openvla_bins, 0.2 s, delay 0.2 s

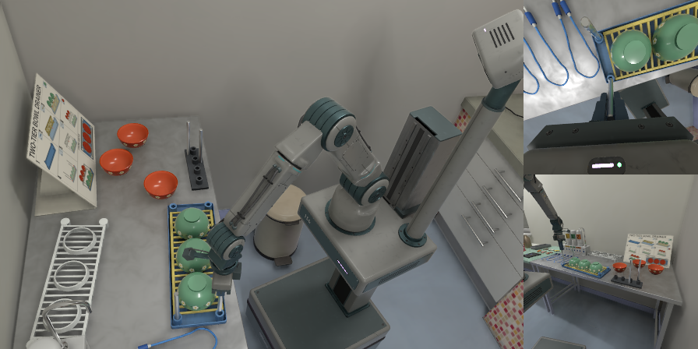R -107 304 1179, -11 68 72, 2 -73 69, 11. Base. Camera 2047, 11 -68 -72

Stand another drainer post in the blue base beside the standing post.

128 135 134 128 128 128 1 128 128 128
